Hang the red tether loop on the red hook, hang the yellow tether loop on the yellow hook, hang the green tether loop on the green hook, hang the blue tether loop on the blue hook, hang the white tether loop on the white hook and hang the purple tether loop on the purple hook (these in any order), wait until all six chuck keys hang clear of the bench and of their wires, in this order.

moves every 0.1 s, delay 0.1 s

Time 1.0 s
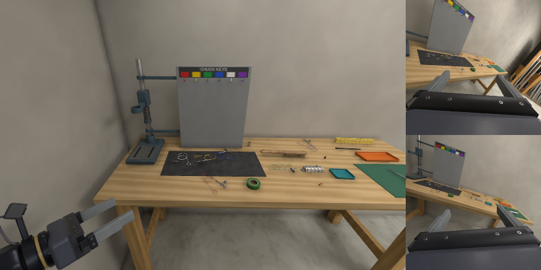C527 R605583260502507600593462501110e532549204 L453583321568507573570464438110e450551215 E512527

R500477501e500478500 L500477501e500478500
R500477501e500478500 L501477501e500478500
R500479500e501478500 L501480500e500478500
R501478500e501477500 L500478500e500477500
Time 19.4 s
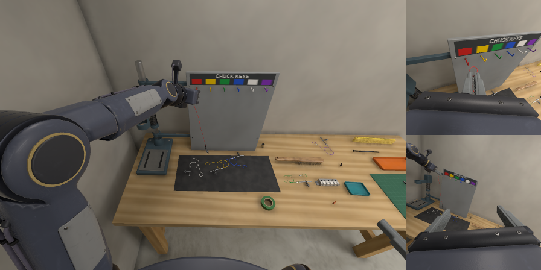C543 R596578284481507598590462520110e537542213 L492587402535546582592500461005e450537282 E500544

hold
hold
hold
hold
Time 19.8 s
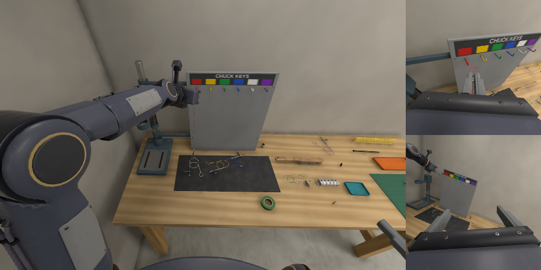C543 R596578284481507598590462520110e537542213 L492587402535546582592500461005e451537282 E500544

L499500506501500500500
L499501513502500499500
L499503517504500498500
L499504516507500497500
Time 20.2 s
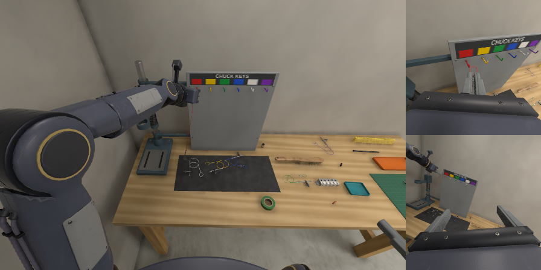C543 R596578284481507598590462520110e537542213 L492588405535544583592500461005e450538284 E500544

L499505514509500496500
L499507513511500496500
L499509509512500495500
L499509505513501494500
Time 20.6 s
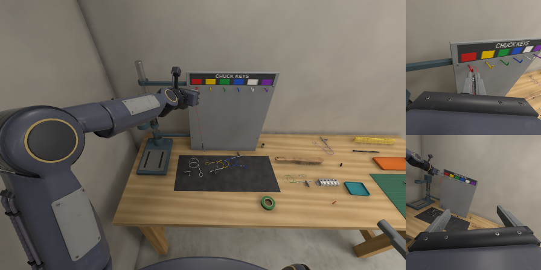C543 R596578284481507598590462520110e537542213 L491591411537531588592501461005e440543293 E500544

L500507502514501494500e459530525
L501506501514501494500e469530524
L503506501515501493500
L501506502515500493500
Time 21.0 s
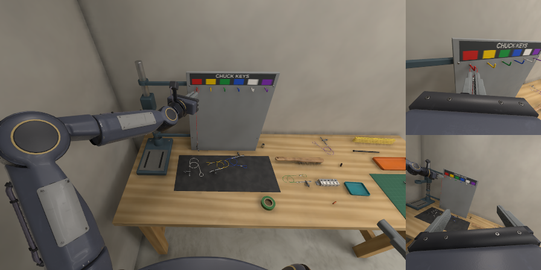C543 R596578284481507598590462520110e537542213 L491594413539512591592501461005e424555303 E500544

L501504501510500495500
hold
hold
L500500498500500500500
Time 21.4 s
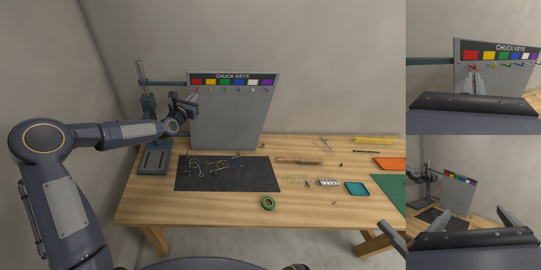C543 R596578284481507598590462520110e537542213 L492596413539499592592500461005e418564309 E500544

hold
hold
hold
hold
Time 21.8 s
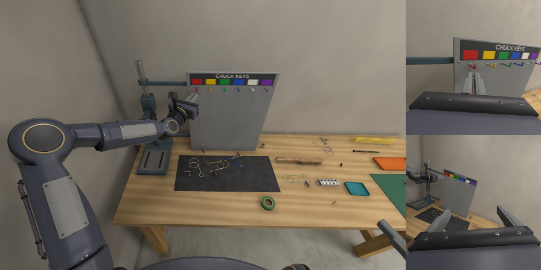C543 R596578284481507598590462520110e537542213 L492596413539499592592500461005e418564309 E500544

hold
hold
hold
hold
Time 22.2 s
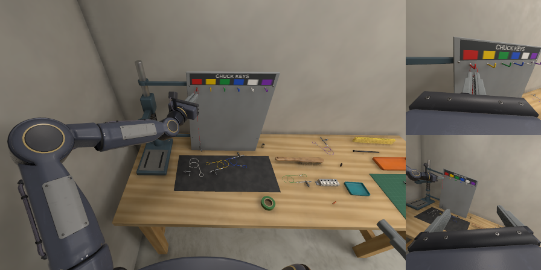C543 R596578284481507598590462520110e537542213 L492596413539499592592500461005e418564309 E500544

hold
hold
hold
hold
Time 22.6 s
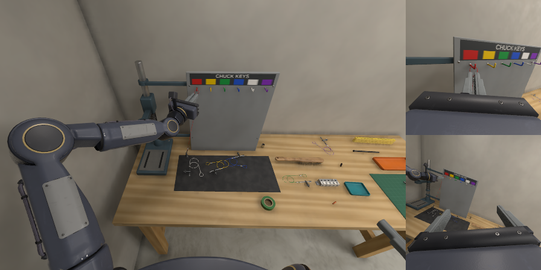C543 R596578284481507598590462520110e537542213 L492596413539499592592500461005e418564309 E500544

hold
hold
hold
hold
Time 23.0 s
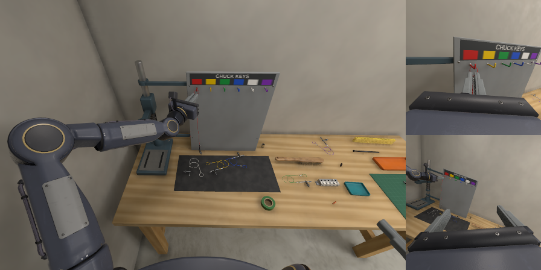C543 R596578284481507598590462520110e537542213 L492596413539499592592500461005e418564309 E500544

hold
hold
hold
hold
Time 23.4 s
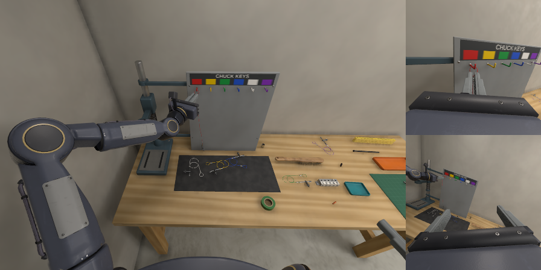C543 R596578284481507598590462520110e537542213 L492596413539499592592500461005e418564309 E500544

hold
hold
hold
hold
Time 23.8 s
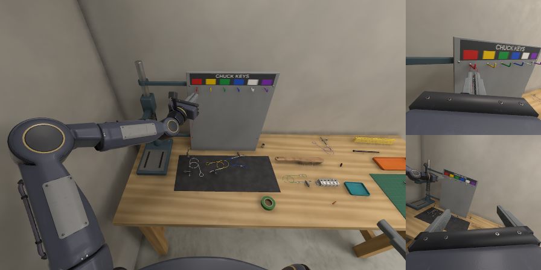C543 R596578284481507598590462520110e537542213 L492596413539499592592500461005e418564309 E500544

hold
hold
hold
hold
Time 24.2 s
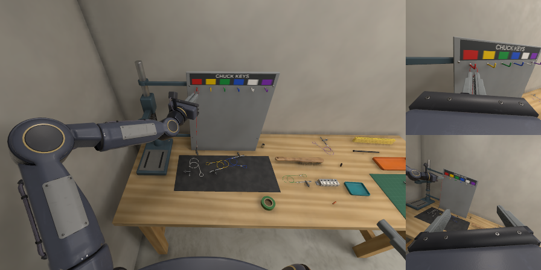C543 R596578284481507598590462520110e537542213 L492596413539499592592500461005e418564309 E500544

hold
hold
hold
hold
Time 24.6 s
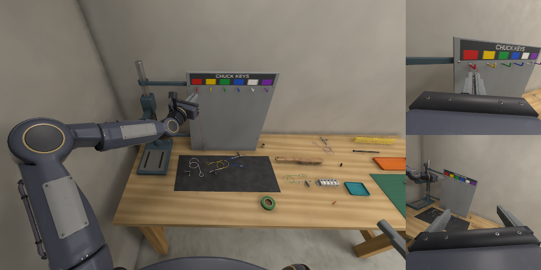C543 R596578284481507598590462520110e537542213 L492596413539499592592500461005e418564309 E500544

L500499499500500500515
R499501500500499500460 L500500497
R493506507499496500460 L500502487497500502500
R486513516497492501460 L499505475493500503500
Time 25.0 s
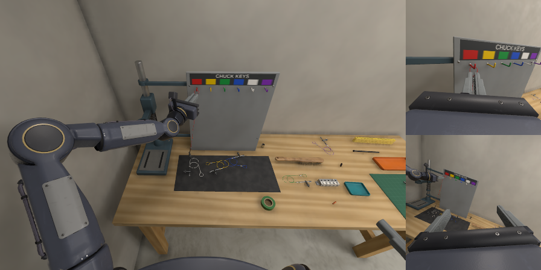C543 R596578284480507598590462521110e537542213 L492596413539499592592500461005e418564309 E500544

R479521525495488501500 L498511462489501505500
R473527532494485501500 L496520454485502506500
R469531537493483501460 L492532453484503508500
R468531538493483501460 L489540458484504508500
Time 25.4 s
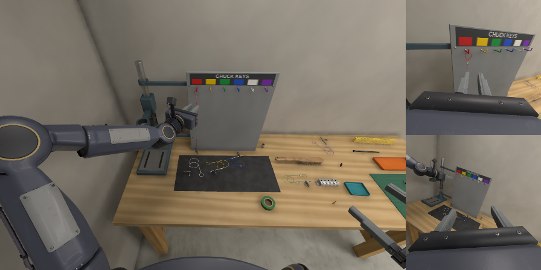C543 R586588296462514592585465540075e544540215 L491602397540517590591500459020e418554299 E500544

R469531538493483500460 L486546464484504507500
R468532539493483499467 L485550465484505507500
R469532538492484499500 L485551465485505508500
R470532537492485498500 L485549466486505508500
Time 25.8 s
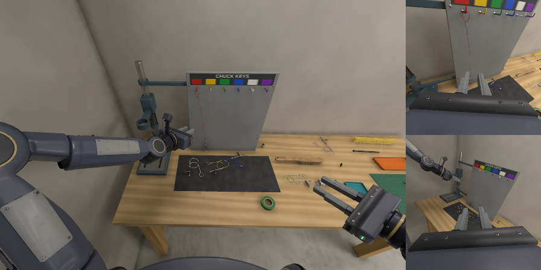C543 R573601312442522578572471562020e561537224 L485622382543540581589500454020e416550292 E500544

R470532537493485497500 L485548465486505508500e501498498
R470531537493486497500 L485548466486505508500e503499500
R471531538493486497500 L486547466486505509500e503501503
R471532538493487496500 L486544468487505508500e503503506
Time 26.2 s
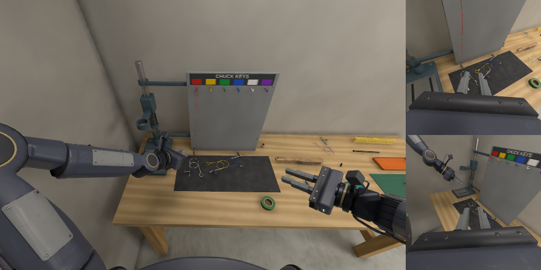C543 R561614327428532561556476579020e576536243 L479642368542560568585500448020e415550291 E500544

R471532538493487495500 L489534474490504507500e504502506
R472531537494488495500 L492524482493503505500e504501506
R473531538494489495500 L496512490
R473531538494489494500
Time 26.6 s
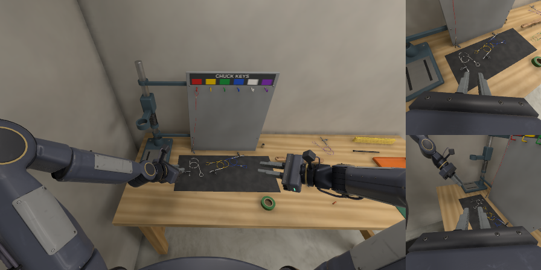C543 R549627343420542543539481590020e584540268 L475655359540572557582500443020e416551293 E500544

R473531538494490494500 L499500498
R472531538495490494500
R473532538495491493500
R474531538495491493500
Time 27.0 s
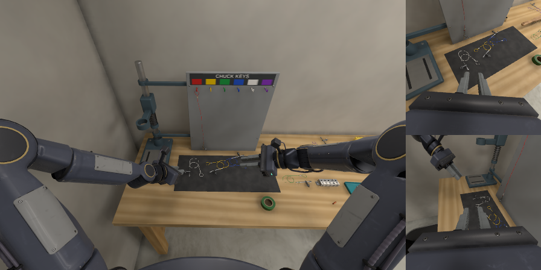C544 R537640358418551526523487597020e583548291 L475655358540572557582500443020e416551293 E500544

R473531539495491492500
R473531539496492492500
R473531539496493492500
R474531539496493492500 L500499499
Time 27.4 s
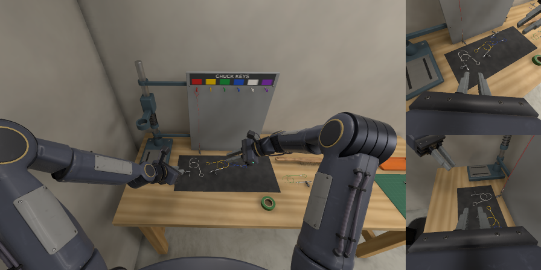C544 R526654374422562512509492599020e574559310 L475655358540572557582500443020e416551293 E500544

R474531540496493492500
R475532539497493492500
R476536537497494492500
R480540532498495493500
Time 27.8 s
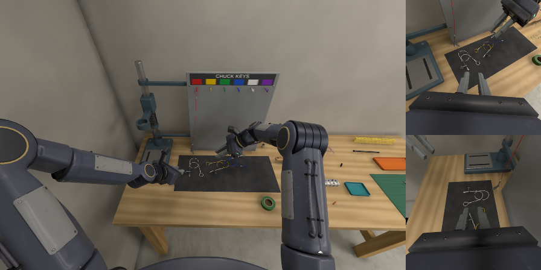C544 R515667390429570500497497600020e561576325 L475655358540572557582500443020e416551292 E500544

R486545523499497495500
R493546513500499497500
R498540505500500498500
R500528501
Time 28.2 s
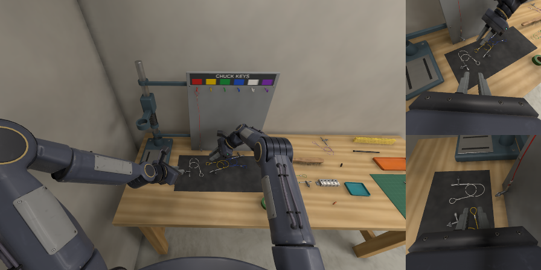C544 R510686398434575495492500600020e552598334 L475655358540572557582500443020e416551292 E500544

R501514500
hold
hold
R501499499
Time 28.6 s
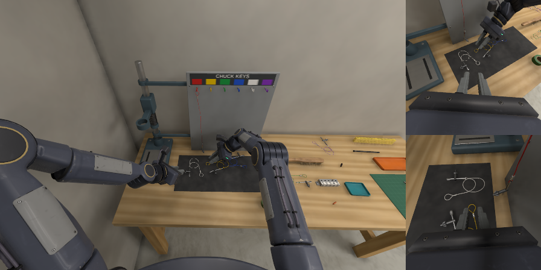C544 R510691398434575495493500600020e552604335 L475655358540572557582500443020e416551292 E500544

hold
hold
L501499499
R501499498
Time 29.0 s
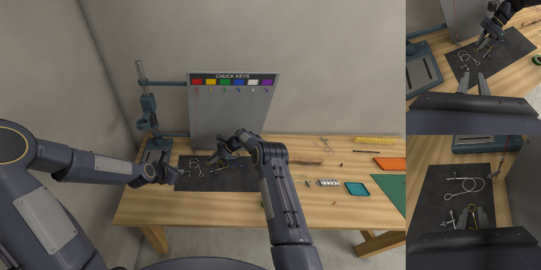C544 R510691398434575495493500600020e552604335 L475655358540572557582500443020e416551292 E500544

L501500499
hold
hold
hold
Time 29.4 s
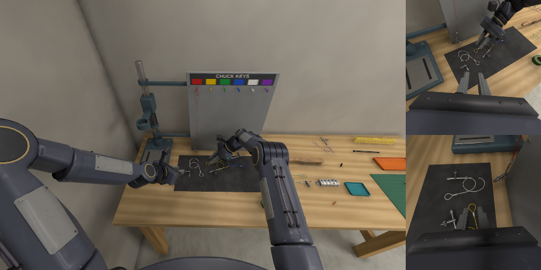C544 R510691398434575495493500600020e552604335 L476655358540572557582500443020e416551293 E500544

hold
hold
R500500499
R500503499
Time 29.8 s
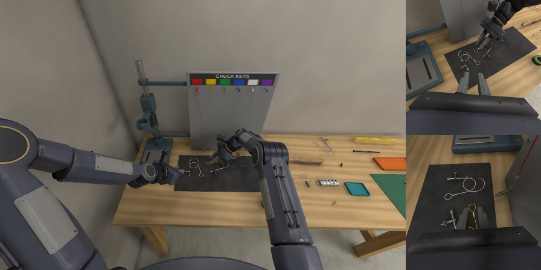C544 R510691398434575495493500600020e552604335 L476655358540572557582500443020e416551293 E500544

R500505499
R500505499
R500504499
R500505499
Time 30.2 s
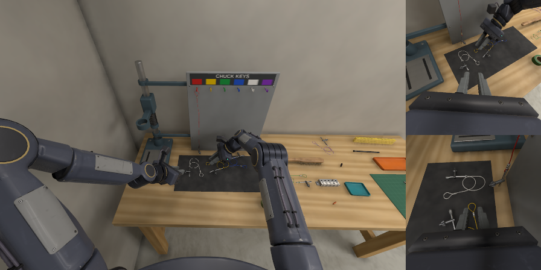C544 R510693398434575495493500600020e552605335 L476655358540572557582500443020e416551293 E500544

R500506499
R500506499
R500505498
R500499499
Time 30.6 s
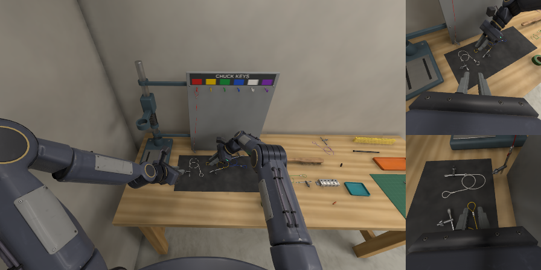C543 R510695398434575495493500600020e552608336 L476655358540572557582500443020e416551293 E500544

hold
hold
hold
hold
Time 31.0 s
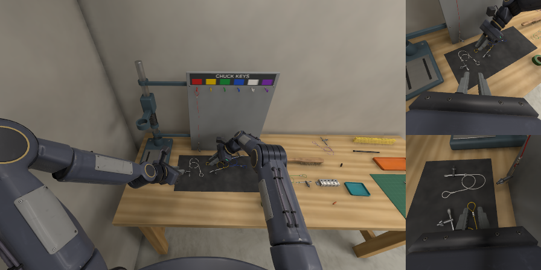C544 R510695398434575495493500600020e552607335 L476655358540572557582500443020e416551293 E500544

hold
R501499498500500500480
hold
hold
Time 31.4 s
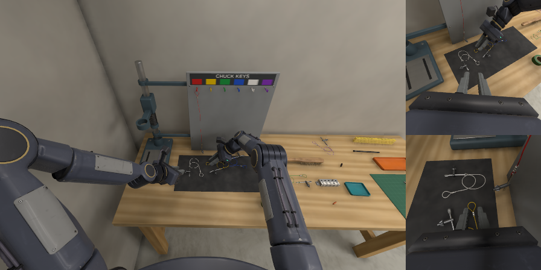C544 R510695398434575495493500600020e552607335 L476655358540572557582500443020e416551293 E500544

hold
hold
hold
hold
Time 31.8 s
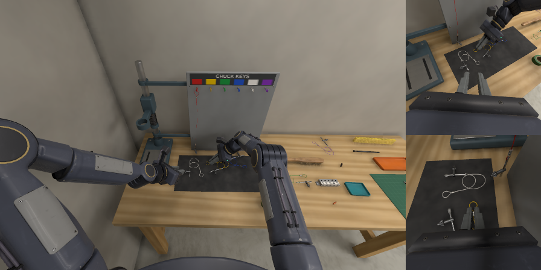C544 R510695398434575495493500600005e552607335 L476655358540572557582500443020e416551293 E500544

hold
hold
hold
hold
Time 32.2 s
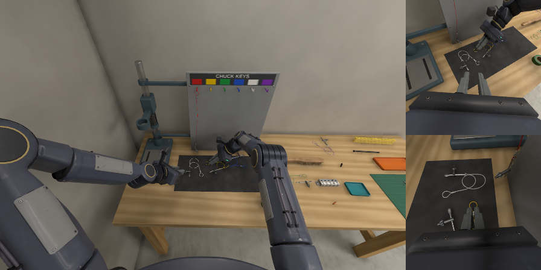C544 R510695398434575495493500600005e552607335 L476655358540572557582500443020e416551293 E500544

hold
hold
R500492499
R500484498
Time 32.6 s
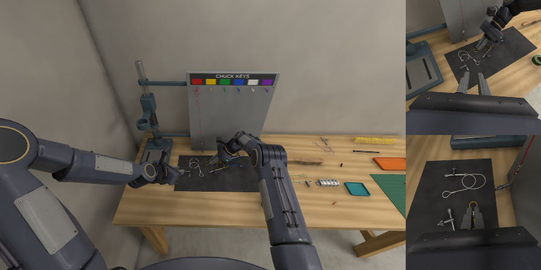C544 R510695398434575495493500600005e552607335 L476655358540572557582500443020e416551293 E500544

R499472496500502500500
R498463493500505500500
R497453490500508500500
R496447488500511500500
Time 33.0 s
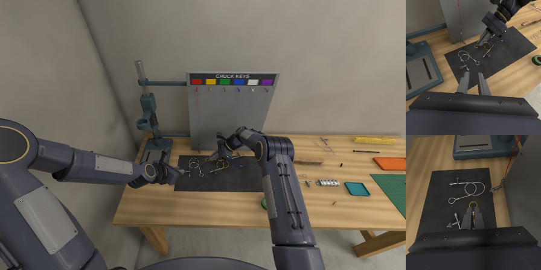C544 R509683396434575498497500600005e553596334 L476655358540572557582500443020e416551292 E500544

R496444486500514500500
R496445486500516500500
R496442487500517500500
R497442489499517500500
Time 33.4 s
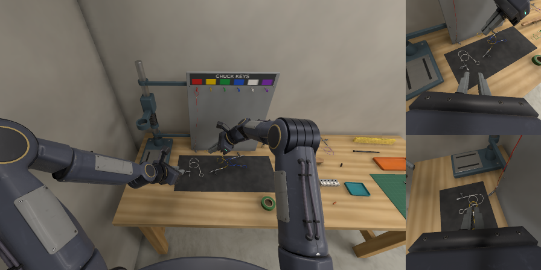C544 R508661391435575512518500598005e554572323 L476655358540572557582500443020e416551293 E500544

R499442492499517500500
R500442496500518500500
R502444500500517500500
R502443503500517500500
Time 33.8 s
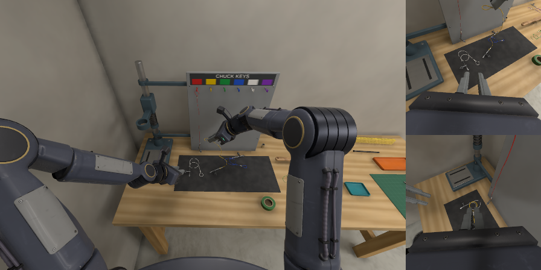C544 R507637389440575528542500591005e553553308 L476655358540572557582500443020e416551293 E500544

R503445505500517500500e486478470
R502448506501518501500
R501449508501518501500
R501453509502517502500
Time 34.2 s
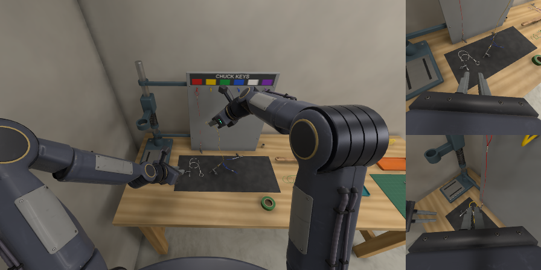C543 R508615392448575542563500577005e548544295 L476656358540572557582500443020e417551293 E500544

R502455510503518503500
R502460509504518503500
R502465508505518503500
R502471507507518504500
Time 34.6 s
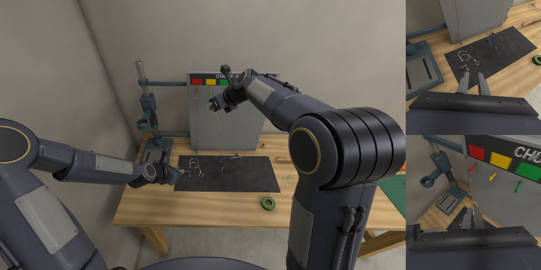C544 R509598396458571557581500559005e543540287 L476656358540572557582500443020e416551293 E500544

R502478507508517505500
R502483507509517505500
R502488508510515504500
R501493509512513504500
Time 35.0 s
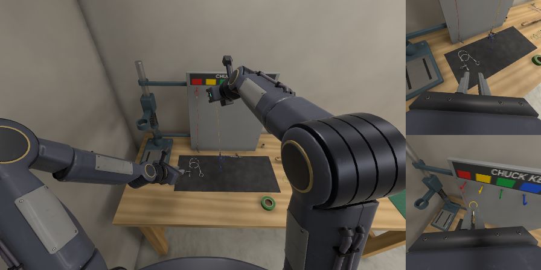C543 R509589399470561573593501538005e538538280 L476656358540572557582500443020e416551293 E500544

R501497511513510504500
R500500513514507504500
R500502514515504504500
R501503514515502504500
